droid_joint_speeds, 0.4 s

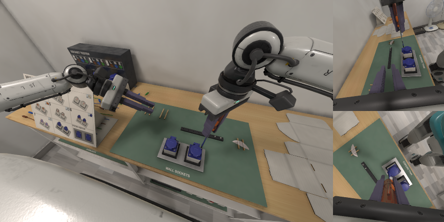R joints 96 23 -82 107 -82 99 -144, 387 -52 223, 0 0 -100, -75 66 0, 25. L joints 48 81 -52 117 -54 48 -69, 431 188 215, 26 -79 -55, -96 -19 -19, 20. Torso joints 377. Base. Camera 145 25 545, 64 21 -74, 31 -95 0

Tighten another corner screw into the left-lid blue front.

[0.04, 0.01, -0.09, 0.00, 0.02, -0.08, 1.07, 1.00, 0.00, -0.01, 0.00, -0.01, 0.00, 0.00, 0.00, 0.84, 0.001, 0.000, 0.000, 0.000]
